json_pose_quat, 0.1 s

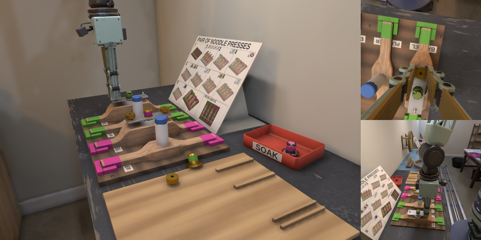R 548 177 97, 0 0 -100, -1 100 0, 25. Camera 398 -697 329, 38 85 -37, 90 -42 -3
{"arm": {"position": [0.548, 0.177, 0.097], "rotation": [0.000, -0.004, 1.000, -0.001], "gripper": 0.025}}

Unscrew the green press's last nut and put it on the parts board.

{"arm": {"position": [0.548, 0.177, 0.098], "rotation": [0.000, -0.008, 1.000, -0.001], "gripper": 0.035}}
